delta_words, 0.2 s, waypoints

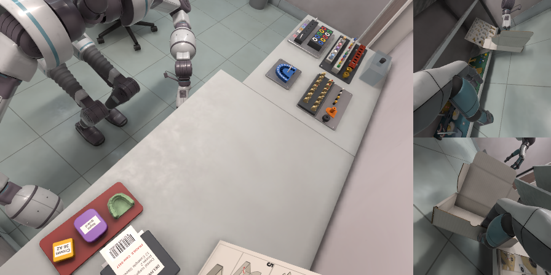R -209 1336 292, 49 86 -11, 52 -19 83, 0, tips 21 47 153, 28 64 154, 6 66 153. L 65 1112 821, 18 98 -2, -4 2 100, 90, tips 21 -3 153, 30 -113 154, 6 -113 154. Base. Camera 1498, 15 85 51, 98 -18 0

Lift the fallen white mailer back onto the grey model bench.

R left 21 up 21 away 16 tipaway 2 cw 3 tipleft 1t503521492i501484493m500494497 L right 0 open 1t500501500i500500500m500499500
